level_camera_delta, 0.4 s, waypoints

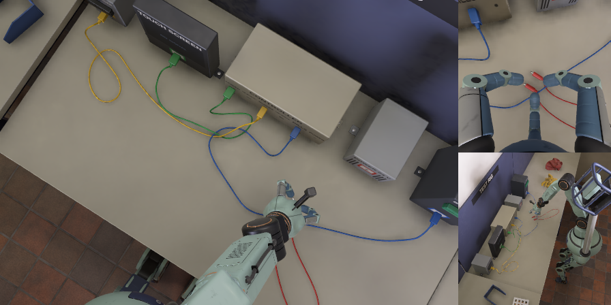R 163 1080 -6, 37 89 27, 29 17 -94, 34, tips 0 -28 133, 20 12 133, -20 12 133. Base. Camera 1184, 0 99 11, 100 0 0

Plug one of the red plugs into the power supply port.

R515515473498497525492t500505500i499499500m500499500 B500500500
